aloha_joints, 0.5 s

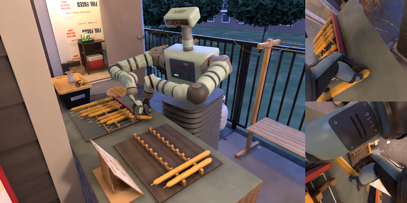R joints 74 49 -63 112 82 -62 -2, 498 -30 927, 42 0 -91, 0 100 0, 14, tips 13 26 104, 18 53 105, 3 53 105. L joints 86 31 -74 110 96 -91 43, 396 -40 890, 6 39 -92, -21 91 37, 8, tips 12 -28 105, 18 -49 105, 4 -49 105. Torso joints 218. Base. Camera 1081 709 1468, -63 -64 -44, -70 71 -4
[1.494, 0.546, -1.286, 1.928, 1.668, -1.590, 0.758, 0.10, 0.012, -0.028, 0.105, 0.018, -0.049, 0.105, 0.004, -0.049, 0.105, 1.298, 0.848, -1.094, 1.950, 1.435, -1.076, -0.027, 0.18, 0.013, 0.026, 0.104, 0.018, 0.053, 0.105, 0.003, 0.053, 0.105, 0.218, 0.000, 0.000, 0.000]

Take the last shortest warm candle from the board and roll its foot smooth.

[1.322, 0.645, -1.168, 2.016, 1.542, -1.392, 0.518, 0.00, 0.012, -0.033, 0.103, 0.018, -0.049, 0.106, 0.003, -0.049, 0.105, 1.437, 0.775, -1.194, 1.931, 1.440, -1.336, 0.233, 0.00, 0.015, 0.045, 0.098, 0.017, 0.042, 0.101, 0.003, 0.046, 0.102, 0.218, 0.000, 0.001, -0.004]
